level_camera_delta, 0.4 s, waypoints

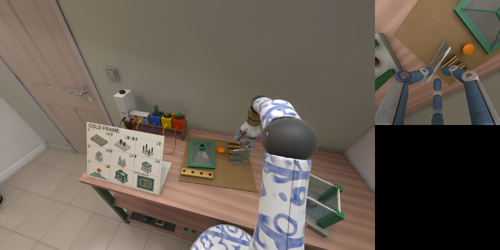R 309 558 503, 0 100 -1, -14 1 99, 22, tips 0 -19 146, 16 9 146, -17 10 147. Base. Camera 723, 0 64 77, 100 0 0

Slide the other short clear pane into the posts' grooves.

R498500502501500500500i500500500m500500499 B500500500
